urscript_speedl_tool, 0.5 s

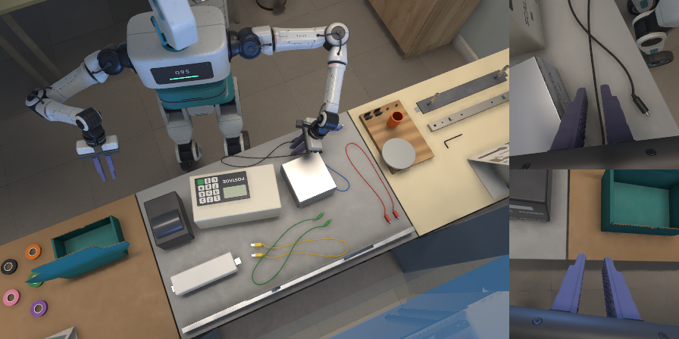R -557 1248 428, -5 90 -43, -95 -18 -26, 24. L 144 1393 590, -40 91 -5, -11 1 99, 20. Base. Camera 1458, -1 94 34, 100 1 0

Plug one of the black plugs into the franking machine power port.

speedl(in_tool([0.000, 0.000, 0.000, 0.00, 0.00, 0.00]), a=5) # right
rq_move(207) # right
speedl(in_tool([-0.011, 0.000, 0.023, -0.01, 0.01, -0.01]), a=5) # left
rq_move(214) # left
set_base([0.000, 0.000, 0.000])
